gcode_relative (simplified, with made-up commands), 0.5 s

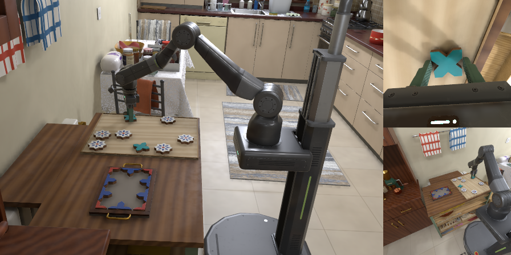R 675 -244 25, 0 0 -100, 27 -96 0, 60. Base. Camera 425 1395 787, -3 -90 -44, -100 1 5

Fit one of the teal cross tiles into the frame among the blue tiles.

G91 G1 X-0.2 Y0.7 Z4.8 A0.1 B0.1 C0.2 S42.9
